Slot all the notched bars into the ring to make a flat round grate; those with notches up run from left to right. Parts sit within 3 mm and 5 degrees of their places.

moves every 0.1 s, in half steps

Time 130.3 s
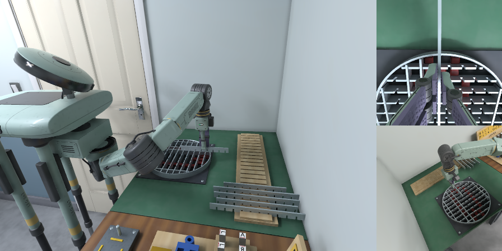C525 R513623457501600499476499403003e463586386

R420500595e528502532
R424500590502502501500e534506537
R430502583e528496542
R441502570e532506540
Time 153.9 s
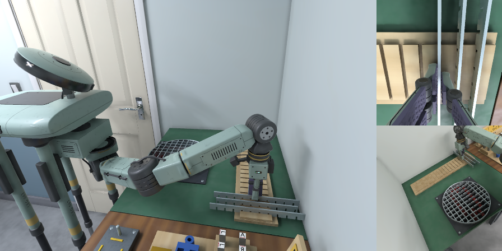C525 R550633387500600500476500403003e465601379

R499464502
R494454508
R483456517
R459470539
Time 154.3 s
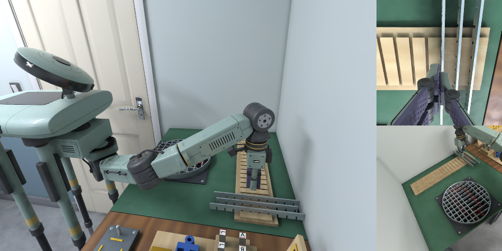C525 R547623390500600500476500403000e464597381

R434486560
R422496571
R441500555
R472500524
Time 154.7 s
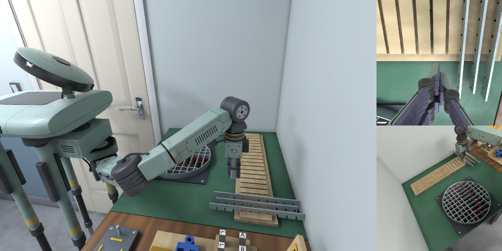C525 R534622402501600499476499403000e455595374

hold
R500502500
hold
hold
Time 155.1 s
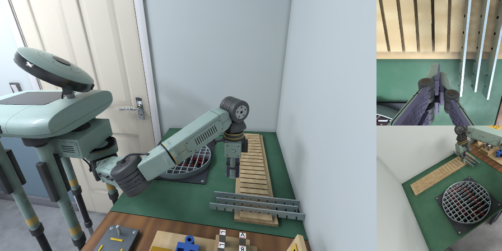C525 R534622402500600500476500403000e455596374

R490508487500500500514
R481514473
R474514462
R471508463
